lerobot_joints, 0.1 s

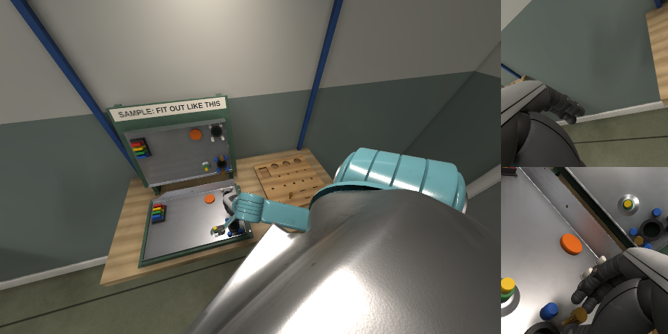R joints -12 29 -20 130 -9 -81 56, 336 -255 55, 2 2 -100, 92 -39 1, 23, tips 15 29 124, 24 66 125, 7 67 125. L joints 11 65 -5 144 49 -88 49, 362 302 255, 0 0 -100, -100 0 0, 96, tips 15 12 123, 21 -106 124, 4 -106 125. Torso joints 436. Base. Head -50 46. Camera 83 -62 634, 45 -53 -72, -76 -65 0
{"right_j1.pos": -12.0, "right_j2.pos": 29.1, "right_j3.pos": -20.2, "right_j4.pos": 129.8, "right_j5.pos": -9.0, "right_j6.pos": -81.0, "right_j7.pos": 56.1, "right_grip.pos": 24, "right_thumb_x.pos": 14.9, "right_thumb_y.pos": 28.8, "right_thumb_z.pos": 123.9, "right_index_x.pos": 24.0, "right_index_y.pos": 66.5, "right_index_z.pos": 125.2, "right_middle_x.pos": 6.5, "right_middle_y.pos": 66.5, "right_middle_z.pos": 125.0, "left_j1.pos": 10.6, "left_j2.pos": 65.3, "left_j3.pos": -5.0, "left_j4.pos": 143.9, "left_j5.pos": 48.7, "left_j6.pos": -88.2, "left_j7.pos": 49.1, "left_grip.pos": 100, "left_thumb_x.pos": 15.2, "left_thumb_y.pos": 12.0, "left_thumb_z.pos": 123.1, "left_index_x.pos": 21.2, "left_index_y.pos": -105.7, "left_index_z.pos": 124.2, "left_middle_x.pos": 4.1, "left_middle_y.pos": -106.2, "left_middle_z.pos": 125.3, "t1.pos": 435.8, "forward.pos": 0.0, "left.pos": 0.0, "turn_left.pos": 0.0, "pan.pos": -49.8, "tilt.pos": 46.0}

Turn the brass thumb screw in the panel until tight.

{"right_j1.pos": -12.9, "right_j2.pos": 46.3, "right_j3.pos": -20.1, "right_j4.pos": 129.1, "right_j5.pos": 11.6, "right_j6.pos": -60.6, "right_j7.pos": 40.9, "right_grip.pos": 24, "right_thumb_x.pos": 14.7, "right_thumb_y.pos": 28.5, "right_thumb_z.pos": 123.9, "right_index_x.pos": 24.6, "right_index_y.pos": 66.7, "right_index_z.pos": 125.3, "right_middle_x.pos": 6.7, "right_middle_y.pos": 66.0, "right_middle_z.pos": 124.9, "left_j1.pos": 10.9, "left_j2.pos": 65.3, "left_j3.pos": -5.2, "left_j4.pos": 143.9, "left_j5.pos": 48.7, "left_j6.pos": -88.4, "left_j7.pos": 49.1, "left_grip.pos": 100, "left_thumb_x.pos": 15.1, "left_thumb_y.pos": 12.0, "left_thumb_z.pos": 123.1, "left_index_x.pos": 21.2, "left_index_y.pos": -105.7, "left_index_z.pos": 124.2, "left_middle_x.pos": 4.1, "left_middle_y.pos": -106.2, "left_middle_z.pos": 125.3, "t1.pos": 435.3, "forward.pos": 0.2, "left.pos": 0.0, "turn_left.pos": 0.0, "pan.pos": -49.8, "tilt.pos": 46.0}
